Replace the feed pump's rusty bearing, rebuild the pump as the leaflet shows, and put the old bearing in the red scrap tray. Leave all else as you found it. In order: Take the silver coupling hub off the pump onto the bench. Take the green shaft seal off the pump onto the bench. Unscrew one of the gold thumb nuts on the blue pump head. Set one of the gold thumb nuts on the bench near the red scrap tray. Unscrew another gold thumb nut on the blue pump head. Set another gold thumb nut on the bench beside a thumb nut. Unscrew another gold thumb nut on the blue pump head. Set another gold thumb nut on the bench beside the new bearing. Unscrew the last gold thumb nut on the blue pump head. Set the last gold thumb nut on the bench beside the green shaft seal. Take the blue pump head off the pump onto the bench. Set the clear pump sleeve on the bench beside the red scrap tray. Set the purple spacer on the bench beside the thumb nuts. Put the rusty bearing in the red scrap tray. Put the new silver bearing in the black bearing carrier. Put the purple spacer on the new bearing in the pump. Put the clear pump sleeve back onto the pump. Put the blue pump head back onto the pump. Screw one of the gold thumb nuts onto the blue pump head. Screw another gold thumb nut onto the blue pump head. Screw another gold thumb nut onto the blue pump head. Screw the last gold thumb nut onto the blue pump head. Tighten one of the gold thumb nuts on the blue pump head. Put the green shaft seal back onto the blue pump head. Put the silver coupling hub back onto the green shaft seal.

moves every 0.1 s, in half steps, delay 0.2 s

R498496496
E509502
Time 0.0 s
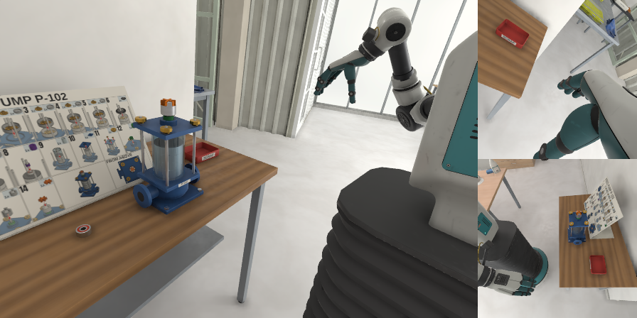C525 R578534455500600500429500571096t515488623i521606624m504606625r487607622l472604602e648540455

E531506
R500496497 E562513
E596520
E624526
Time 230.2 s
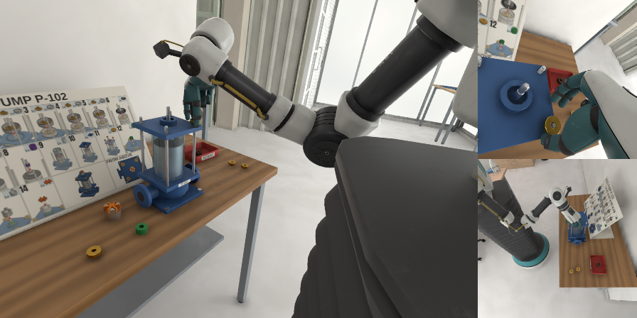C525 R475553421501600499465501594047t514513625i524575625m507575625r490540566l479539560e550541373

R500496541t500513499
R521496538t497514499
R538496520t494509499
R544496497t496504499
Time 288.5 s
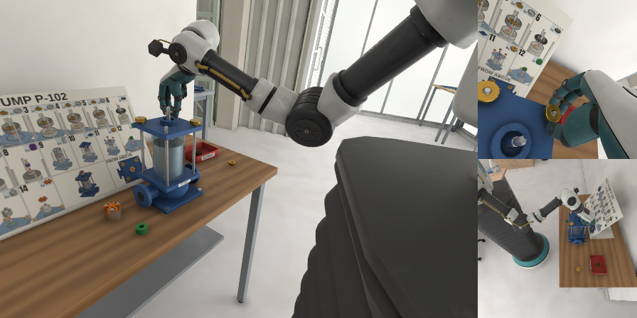C525 R458553432500600500433500575018t513532624i524567625m506562624r490540558l479540552e542534380

R496496499500534500500
R496498499500564500500
R494496498501582498500r500502499
R493496499501582498500
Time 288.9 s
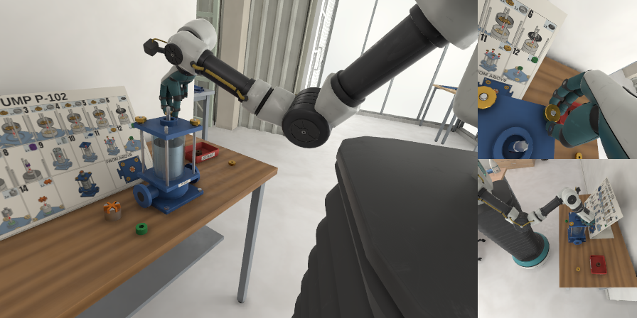C525 R458553432500600499445501583018t514531624i524567625m506561624r490541557l478542551e540534379

R494496501503554500500
hold
R496496502502506501500
hold
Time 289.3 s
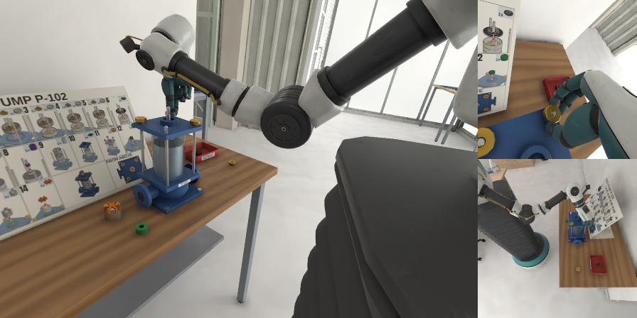C525 R458553431500600499486501599018t513531624i524566625m506561624r490543556l478542551e528532371

hold
R498496499500516500500
R500496497500532500500
R500496497502542501500t507521493i498495499m500495498
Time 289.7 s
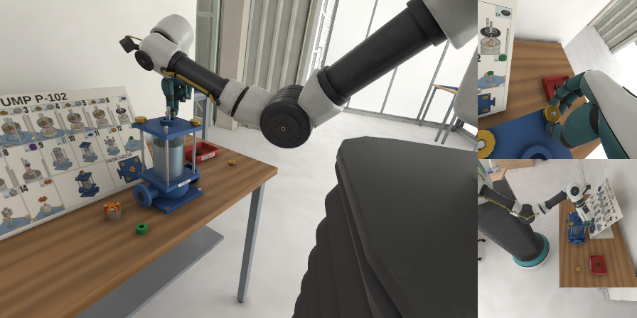C525 R458553431500600499488501599018t513531624i524566625m506561624r490543556l478542551e528532370

R500496497503544500500
R498496499501544498500
R500496500500544500500
R500496500500542500500
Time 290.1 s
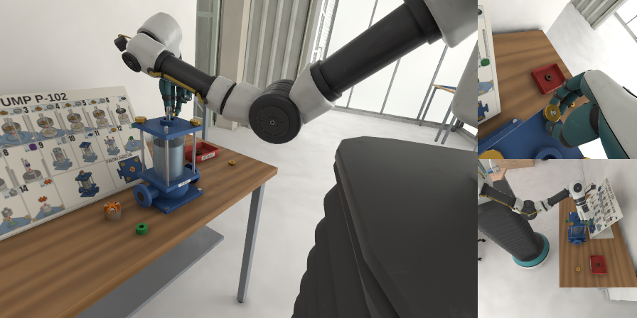C525 R458553431500600500516500599018t514532624i523567625m506561624r490543556l478542551e522530368

R500496500500542500500
R500496500500544500500
R500496500500542500500
R502496501501528498500
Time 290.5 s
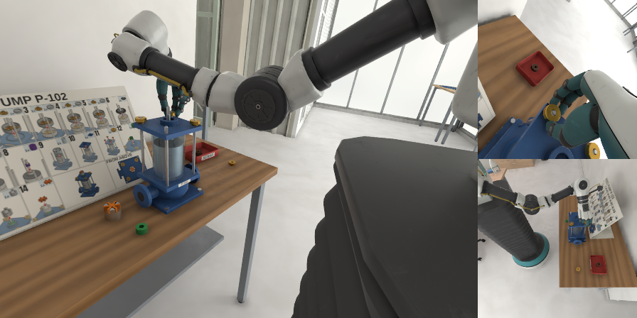C525 R458553430500600499543501590018t514532624i523567625m506561624r490543556l478542551e515524367

hold
hold
hold
R503496503502500501500t504510498i500497499m500497499
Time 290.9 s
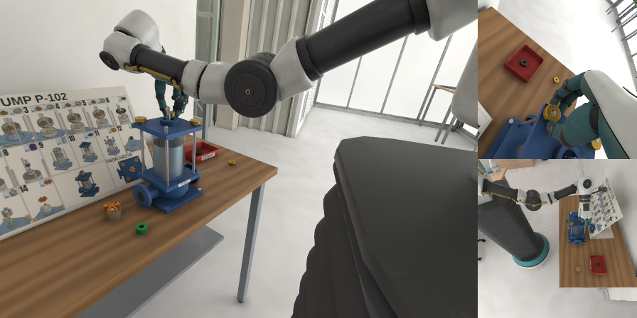C525 R458553430500600499557501582018t513532624i523567625m506562624r490543556l478542551e511518367

Rt499500500i500500501m500499500
Rt500498500i500502500m500502500
R503494500500502500500t501497500i500505500m500505500
R501484498t502490500i500510500m500512500r500499502l500499501
R501468498t503489500i500506500m500511501r500497503l500498504
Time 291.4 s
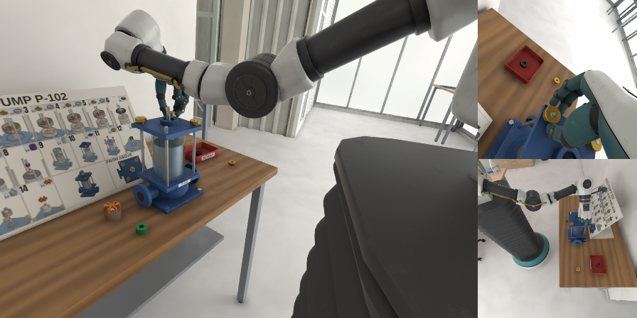C525 R458553431500600500557501582022t511528624i523568625m506563624r490543556l478542551e511519367

R503452500500498500500i500502500r500499505l500499503
R509446502500496500500t501498500r500499503l501499505
R523456513500492500500m501501500r500500502
R537476527500488500500r500500502l501499504
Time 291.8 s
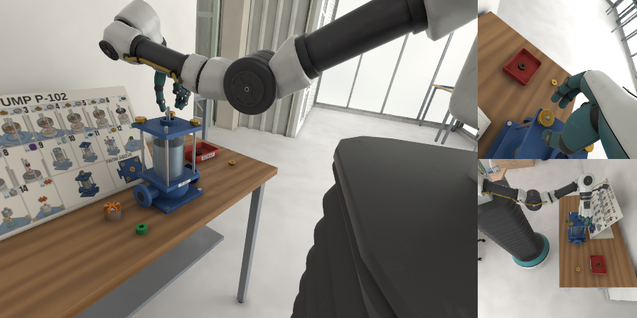C525 R458547431500600499557501582042t514518624i523575625m506575625r490541560l478540554e510517368

R551504542500482500500r500500502l500500502
R564526552500474500500r500500502l500500502
R572544558500468500500r500500502
R572554558500462500500r500500502
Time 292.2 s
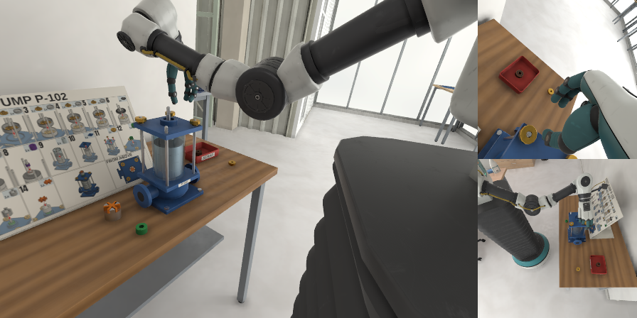C525 R466544438500600499548501588042t514519624i523575625m507575625r490541563l479539559e516520373

R568558555502460501500r500500502
R565560553502460501500
R561560549502460501500
R561564549500460500500
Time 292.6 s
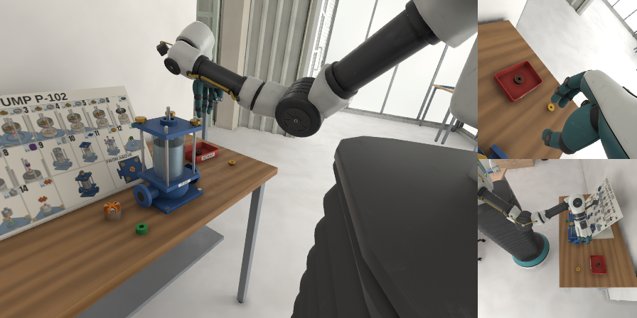C525 R480556450500600499523501597042t514519624i523575625m507575625r490541565l479539560e537530382

R561566549500460500500
R561570549502460501500
R559574548502462501500
R556576545500466503500
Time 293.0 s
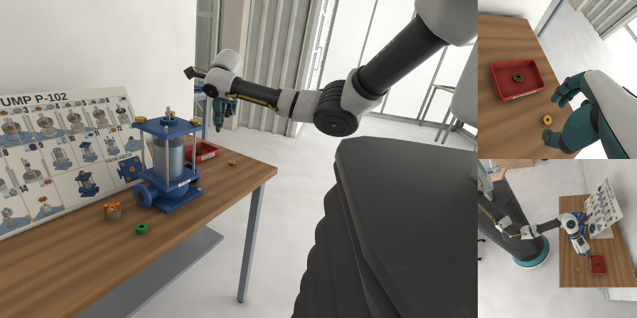C525 R492570461501600499495501600042t514519624i523575625m507575625r490541566l479539560e559530391

R550574540499472502500
R542568531500476500500
R529558521502484501500
R517548511502490501500
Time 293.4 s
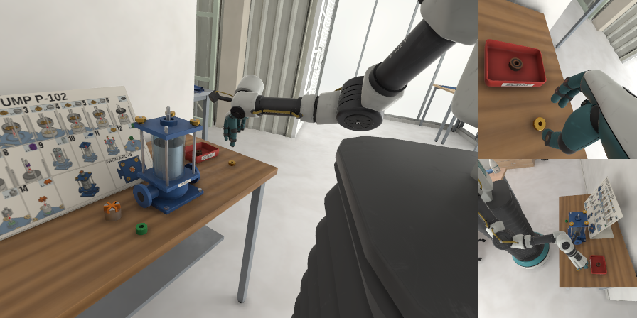C525 R502586470500600499472501596042t514519624i523575625m507575625r490541566l479539560e572527395

R507534503
R501522498
R500510497
hold
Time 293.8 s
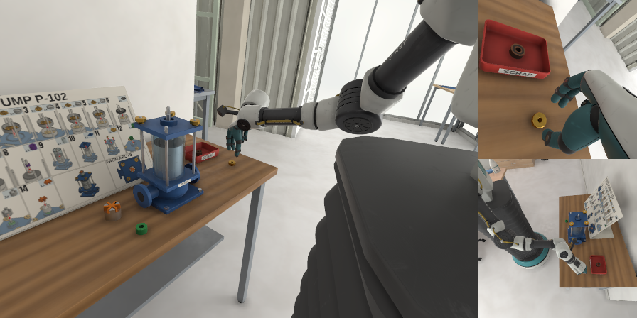C525 R506595472500600499466501594042t514519624i523575625m507575625r490541566l479539560e571529394

hold
hold
R501510498
R501524498
R500538497
